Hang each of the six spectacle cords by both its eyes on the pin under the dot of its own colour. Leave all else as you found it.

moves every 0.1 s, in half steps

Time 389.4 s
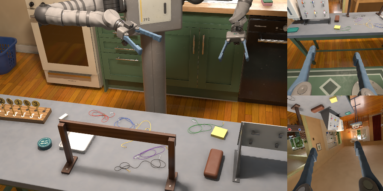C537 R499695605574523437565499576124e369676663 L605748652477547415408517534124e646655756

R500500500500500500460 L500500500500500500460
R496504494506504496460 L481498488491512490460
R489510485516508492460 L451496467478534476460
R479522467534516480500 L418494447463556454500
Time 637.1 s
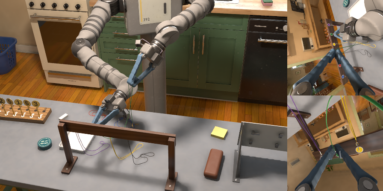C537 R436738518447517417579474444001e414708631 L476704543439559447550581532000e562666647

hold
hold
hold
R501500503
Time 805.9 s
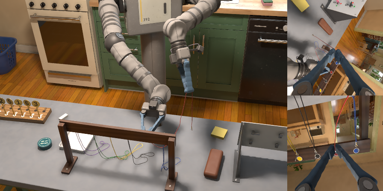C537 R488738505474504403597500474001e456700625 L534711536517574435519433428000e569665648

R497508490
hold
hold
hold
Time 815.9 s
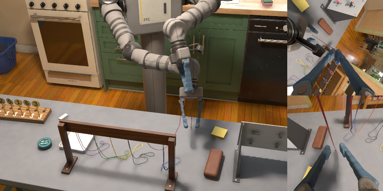C537 R537759536495570428400500506030e475718635 L534711536517574435519433428000e569665648

hold
hold
hold
hold
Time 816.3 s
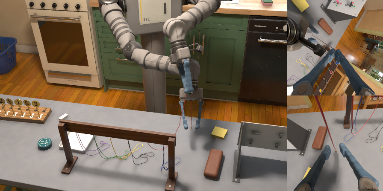C537 R537759535496569428400500506030e476718635 L534711536517574435519433428000e569665648

hold
hold
R500500500500500500486
hold
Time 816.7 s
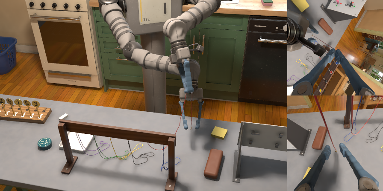C537 R537759535496569428400500506030e476718635 L534711536517574435519433428000e569665648

R498500499
R497500501
R496498500500500500481
hold
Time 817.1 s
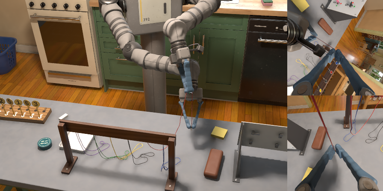C537 R537759535496569428400500506002e475718635 L534711536517574435519433428000e569665648

hold
R500500500
hold
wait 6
R490496503498492510500 L498504495498502499500
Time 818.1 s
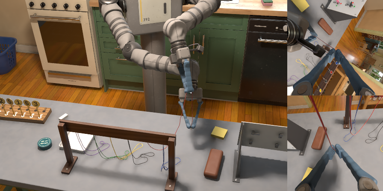C537 R537759535496569428400500506001e475718635 L534711536517574435519433428000e569665648

R477492504495482522500 L496508488498506499500
R456486506491466544500e435516484 L493514475494510498500
R439482507488452562500e413514480 L490520466493514497500
R425478508486442581500e399508478 L487526458490516498500
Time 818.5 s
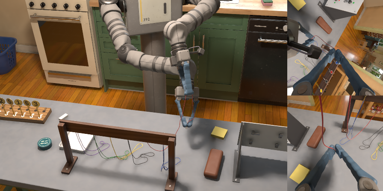C537 R533757536494566425401485495001e467720633 L534713534516573434517432429000e568667647

R417476512486438592500e392500479 L487528453490518498500
R416474511486438598500e395488481 L486532455487518499500
R415472508488440603500 L486534460487520499500
R419470503489444606500 L488538467486522498500
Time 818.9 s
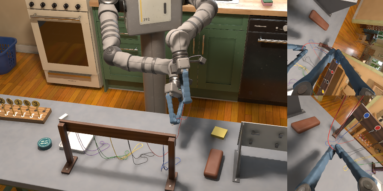C537 R518752537491554416434434465001e449719629 L531718526509569428508427432000e566673646

R423468499491448607500 L487540473486522498500
R429466493490452608500e437448485 L488544478485522500500
R434464488492456609500e448442485 L488546482485524500500
R437462485493460612500e458438487 L488548482487524501500
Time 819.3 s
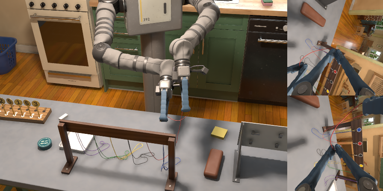C537 R507748537487543410486410459001e438712627 L529724522501563423501423437000e570678646

R438464483495464612500e463440489 L488548482487524501500
R438462483497468613500e470440490 L487546484486524503500
R438464483498472616500e475442492 L487546484484524502500
R443464476500478617500e488442493 L489544485486524503500
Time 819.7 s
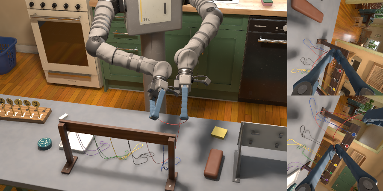C537 R496741534482528406558425467001e432702625 L527733519488557418492418444000e573685646

R449470466500482617500e503446493 L489542485486522503500
R459476447502486617500e529452492 L490534487488518502500
R470484431502488617500e551462493 L493524491490512503520
R481490421503492609500e566474492 L496514494
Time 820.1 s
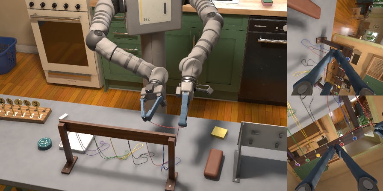C537 R489737527477514404594478474001e435694624 L526739517479551416487414451000e574691646

R484494418504496595500e571488497
R488494424503498571500e563498500
R490496435503498545500e549506501 L500502500
R491498453502498522500e530510501
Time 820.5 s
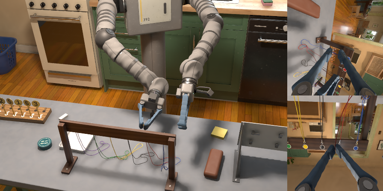C537 R486736515474505404595519476001e446693624 L525739516478550416487413452020e574692646

R493500469e514512502
R496502483
R499502493500500500500
hold
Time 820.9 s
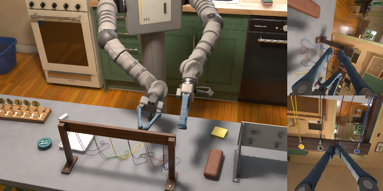C537 R485736510474504403594526476001e448695624 L525740516478550416487413452020e574692646

hold
hold
hold
hold
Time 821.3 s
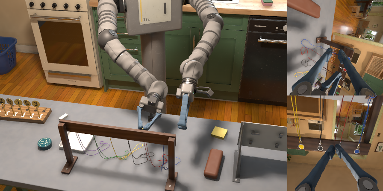C537 R485736510474504403594526476001e448695624 L525740517478550416487413452020e574692646

hold
hold
hold
hold
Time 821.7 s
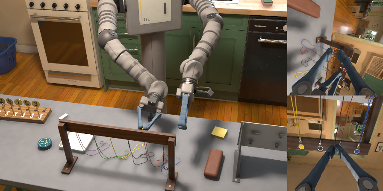C537 R485736510474504403594525476001e448695624 L525740516478550416487413452020e574692646

hold
hold
hold
hold
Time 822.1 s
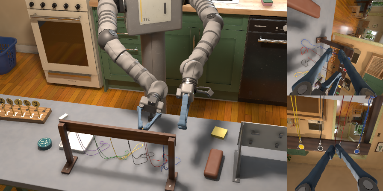C537 R485736510474504403594525476001e448695624 L525740516478550416487413452020e574692646

R503500499
R506498496
R510498496
R513496495
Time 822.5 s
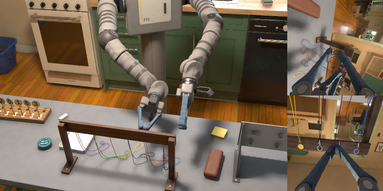C537 R486736510474504403594525476001e449695624 L525740516478550416487413452020e574692646

R514498493
R512498492
R506500492
R501502492
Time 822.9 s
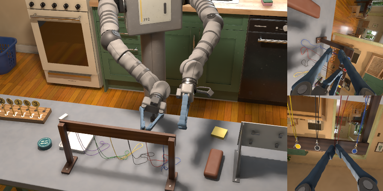C537 R488735508474504403594525476001e452696624 L525740516478550416487413452020e574692646

R499506491
R499508491
R499508491
R497508490
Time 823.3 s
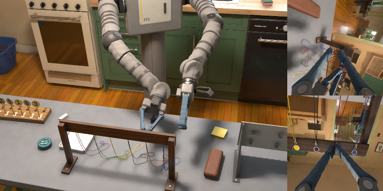C537 R488736507474504403594525476001e453697624 L525740516478550416487413452020e574692646

R496508488
R496510488
R496508488
R497508490
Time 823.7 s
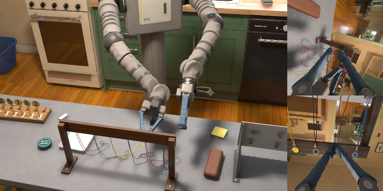C537 R487738505474504403594526476001e455699625 L525740516478550416487413452020e574692646

hold
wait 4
R500500500500500500510
R500500500500500500507
hold
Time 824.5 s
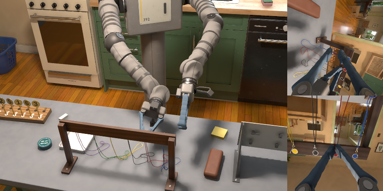C537 R487738504474504403594525476001e456700625 L525740517478550416487413452020e574692646

hold
hold
hold
hold
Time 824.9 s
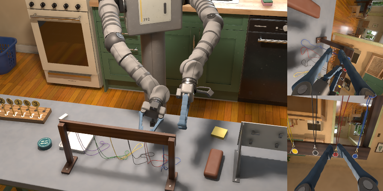C537 R487738504474504403594525476013e456700625 L525740516478550416487413452020e574692646

R500502504
R501504509
R501506518
R504508528
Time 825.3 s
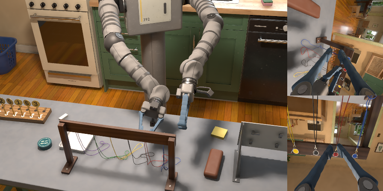C537 R487739505474504403594526476013e455700625 L525740516478550416487413452020e574692646

R505500541
R504490554
R500472563
R501462567e444458494
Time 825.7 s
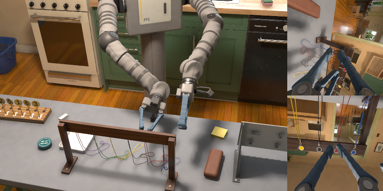C537 R488738513474504403594526476013e448697624 L525740516478550416487413452020e574692646

R500460558
R501468546
R499480528499500502500
hold
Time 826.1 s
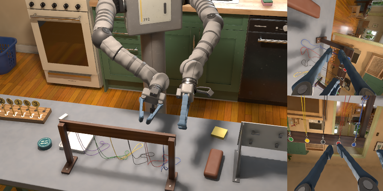C537 R488733522475504403594526477013e441691623 L525740517478550416487413452020e574692646

hold
hold
hold
R496500509500500500540 L508500506500500500540
R489500521500500500540 L519498512
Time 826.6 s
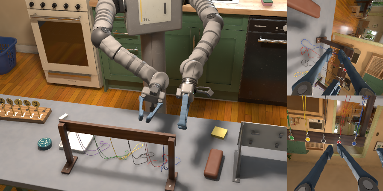C537 R488732522475504403594526477013e441691624 L525740517478550416487413452020e574692646

R476500542500500500540 L541498521
R467500560500500500540 L557496530
R458502571500500500523 L570496535e590478522
R454500581e429498510 L577494540e595478526
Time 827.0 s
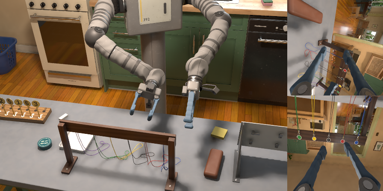C537 R483732531475504403594526477060e432691624 L533739521478550416487413452060e586690648

R452500584e430500512 L580494542e593480532
R452500584e431504515 L581496544e591486535
R453500582e433510516 L578496541e584488537
R455500577e439514518 L573496539e576490536
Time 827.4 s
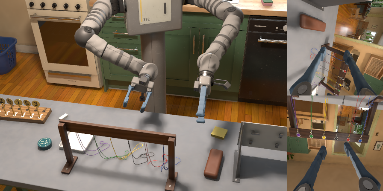C537 R476732544476504403594526477060e420691626 L546738528478549416488413452060e601687653

R463500565e451514514 L561496531e559492531
R472500547 L544498525e542494524
R484500528 L524500514e524496514
L512500507e510496506
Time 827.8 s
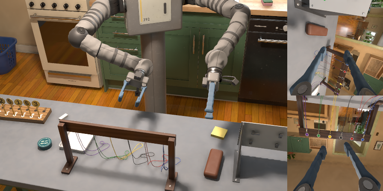C537 R471732553475504403594526477060e413692629 L554738532478549416487413452060e609686658

Le504498502
L502500501
hold
hold
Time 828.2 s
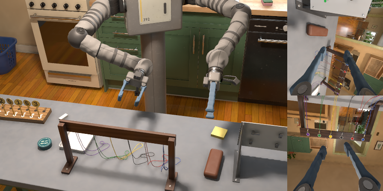C537 R470732554475504403594526477060e413693629 L555738532478550416487413452060e609686658

hold
hold
hold
hold
